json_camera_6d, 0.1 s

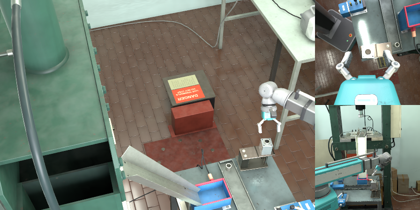R 506 124 1885, 7 98 17, -100 7 0, 70. Camera 2459, -5 -68 -74
{"arm": {"position": [0.506, 0.124, 1.885], "rotation": [0.015, 0.168, -0.986, -0.998, 0.069, -0.004], "gripper": 0.070}}

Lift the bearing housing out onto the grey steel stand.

{"done": true}
